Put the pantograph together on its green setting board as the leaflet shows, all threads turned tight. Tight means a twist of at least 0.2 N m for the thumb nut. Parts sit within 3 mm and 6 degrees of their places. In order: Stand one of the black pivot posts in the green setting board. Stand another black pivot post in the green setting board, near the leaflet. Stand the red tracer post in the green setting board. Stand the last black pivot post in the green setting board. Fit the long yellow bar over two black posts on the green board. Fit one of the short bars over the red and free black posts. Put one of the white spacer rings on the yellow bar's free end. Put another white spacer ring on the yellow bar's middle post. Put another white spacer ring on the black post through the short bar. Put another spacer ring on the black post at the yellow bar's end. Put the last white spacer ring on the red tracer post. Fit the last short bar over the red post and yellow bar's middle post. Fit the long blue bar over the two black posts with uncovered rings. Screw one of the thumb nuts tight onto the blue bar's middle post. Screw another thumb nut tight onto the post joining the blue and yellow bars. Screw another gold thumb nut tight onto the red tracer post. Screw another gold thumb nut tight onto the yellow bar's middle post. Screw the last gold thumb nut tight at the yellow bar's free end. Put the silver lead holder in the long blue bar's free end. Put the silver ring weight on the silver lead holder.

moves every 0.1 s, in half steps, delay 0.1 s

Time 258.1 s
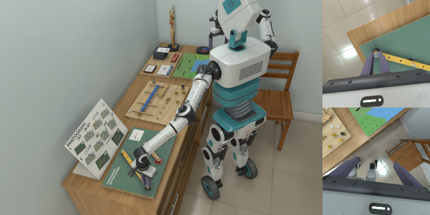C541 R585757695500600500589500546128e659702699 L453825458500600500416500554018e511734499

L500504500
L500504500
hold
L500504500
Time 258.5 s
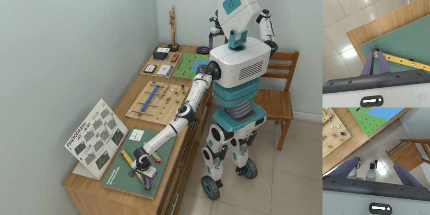C541 R585757695500600500589500546128e659702699 L453826458500600500416500554018e511735499

hold
L500504500
hold
L500506500
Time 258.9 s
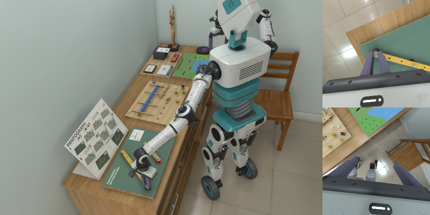C541 R585757695500600500589500546128e659702699 L453826458500600500416500554018e511735499

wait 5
L500502500
hold
hold
hold
hold
L500502500500500500514
hold
hold
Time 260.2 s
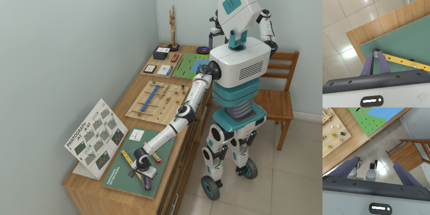C541 R585757695500600500589500546128e659702699 L453826458500600500416500554018e511735499

hold
hold
L500490500
L498478501
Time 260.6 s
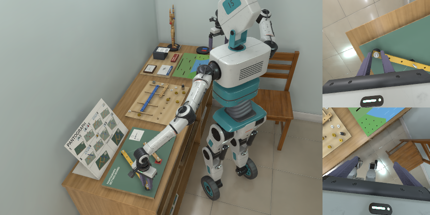C541 R585757695500600500589500546128e659702699 L453826458500600500416500554032e511735499

L499466503
L498456510500502500500
L493456529500506500500
L487464553500510500500
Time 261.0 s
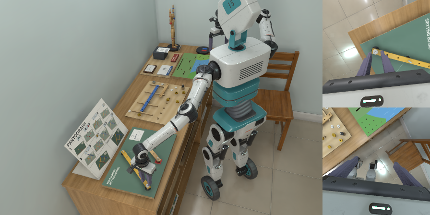C541 R585757695500600500589500546128e659702699 L453818459500600500416500555032e513730497

L480480578500516500500
L474494600502520499500
L472500614502522499500e496484502
L470500619500522500500e489488505
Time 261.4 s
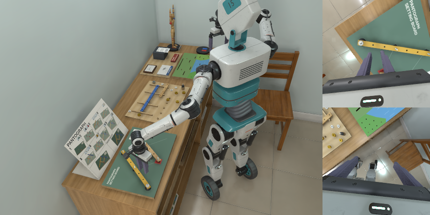C541 R585757695500600500589500546128e659702699 L448814478500600500424500565032e516722496

L469500622500524500500e478490509
L469500623502524499500e467492514
L469500623502524499500e462494518
L469500622503524501500e453500522
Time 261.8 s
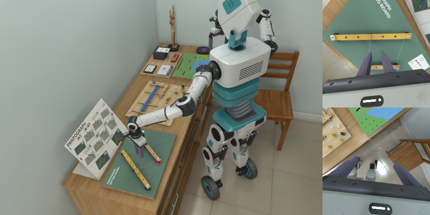C541 R585757695500600500589500546128e659702699 L441814505500600499437501578032e512719498

L470500621502524499500e451500527
L469500622502524499500e446506531
L469502622500524500500
L469500622501522502500
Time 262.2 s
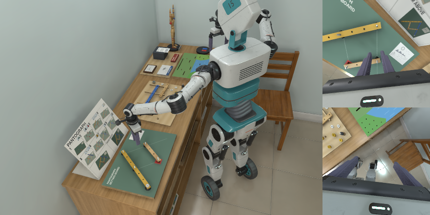C541 R585756695500600500589500546128e659702699 L434814533500600500453500588032e500720504

L470500621500524500500
L469500622500524500500e436514559
L469500622503524501500e440518564
L470500621503524501500e441514572
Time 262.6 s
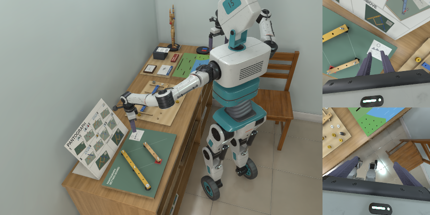C541 R585757695500600500589500546128e659702699 L427814563500600500472500596032e482722520

L470500621500524500500e443512580
L469500622500524500500
L469500622501522502500
L469500622501522502500
